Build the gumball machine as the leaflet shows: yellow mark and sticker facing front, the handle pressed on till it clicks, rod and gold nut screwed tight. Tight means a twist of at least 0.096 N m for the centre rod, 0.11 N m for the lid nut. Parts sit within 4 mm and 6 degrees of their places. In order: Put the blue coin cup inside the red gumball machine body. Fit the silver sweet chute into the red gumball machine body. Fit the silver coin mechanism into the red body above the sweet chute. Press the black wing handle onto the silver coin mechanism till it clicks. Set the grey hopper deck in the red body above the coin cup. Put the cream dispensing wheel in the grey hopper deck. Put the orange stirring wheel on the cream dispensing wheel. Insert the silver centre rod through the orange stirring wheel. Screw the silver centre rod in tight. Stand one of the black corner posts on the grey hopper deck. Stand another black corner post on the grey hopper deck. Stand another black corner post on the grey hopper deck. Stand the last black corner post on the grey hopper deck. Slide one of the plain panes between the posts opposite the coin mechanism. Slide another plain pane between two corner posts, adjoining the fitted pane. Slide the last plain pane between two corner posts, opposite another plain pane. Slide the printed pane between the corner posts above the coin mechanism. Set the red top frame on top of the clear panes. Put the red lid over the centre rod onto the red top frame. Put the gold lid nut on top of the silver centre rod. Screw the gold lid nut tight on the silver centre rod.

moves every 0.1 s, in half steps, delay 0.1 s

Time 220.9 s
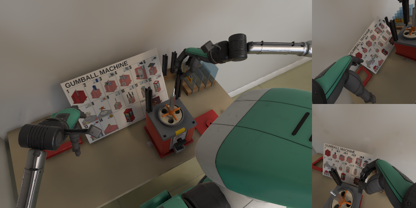C556 R525647386455587479454498589014t514533624i523562625m506562625r490542556l478542551e644615370 L445650326500600501510501400096t515516621i521392623m504390623r487389619l472392600e443633224

R501500501501500501500
R501502501504498501500
R503506500
R503510500503498500500
R500512500
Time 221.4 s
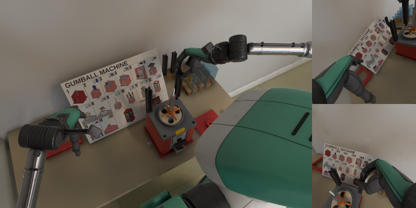C556 R525648386454587480454496589014t514533624i523562625m506562625r490542556l478542551e644615370 L445650326500600501510501400096t515516621i521392623m504390623r487389619l472392600e443633224

R500510500501500501500
R500510500501500501500
R500510500
R500510500
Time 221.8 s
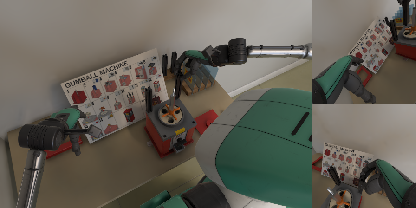C556 R525650386454587481453495588014t515533624i523562625m506562625r490542556l478542551e645616370 L445650326500600501510501400096t515516621i521392623m504390623r487389619l472392600e443633224

R500512500t501525489r500501499
R500512500
R500508500
R500504500
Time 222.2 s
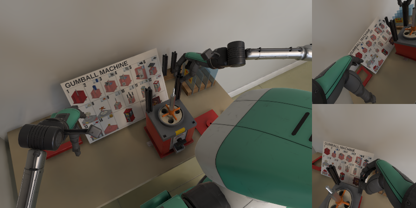C556 R525653386454587481453495588014t514533624i523562625m506562625r490543556l478542551e645617370 L445650326500600501510501400096t515516621i521392623m504390623r487389619l472392600e443633224

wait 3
R500504500t501516495i499492498m500491497
R500506500t500503500i500499500m500498500
Rt500499500i500501500m500501500
R501504501t500499500i500502500m500502500
